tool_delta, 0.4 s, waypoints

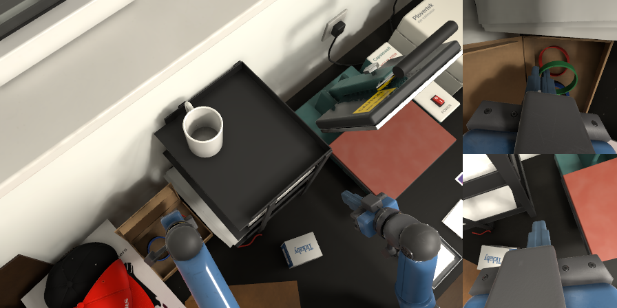R 292 973 250, -39 71 59, 83 0 55, 0. L -149 1076 208, -23 90 38, 47 44 -76, 6. Camera 1891, 0 94 35, 100 0 0

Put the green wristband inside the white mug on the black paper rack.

R500500500 L489444347529500500501
